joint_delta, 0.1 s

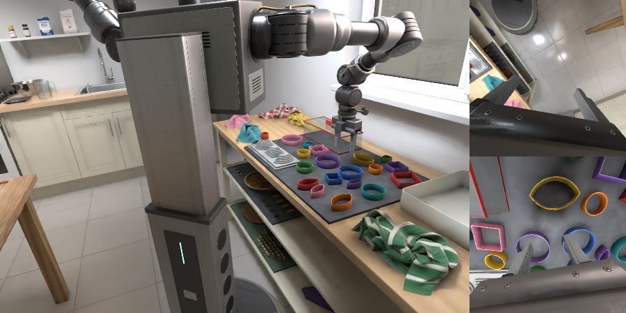R joints 86 49 -123 98 -55 -7 -8, 468 -396 99, 0 0 -100, -58 -82 0, 61. L joints -7 132 11 112 -73 38 125, 380 507 499, 0 0 -100, 0 100 0, 110. Torso joints 850. Base. Camera -730 -452 589, 83 38 -40, 39 -92 -8

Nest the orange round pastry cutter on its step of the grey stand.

R479567509470514508392500 L500500500500500499500500
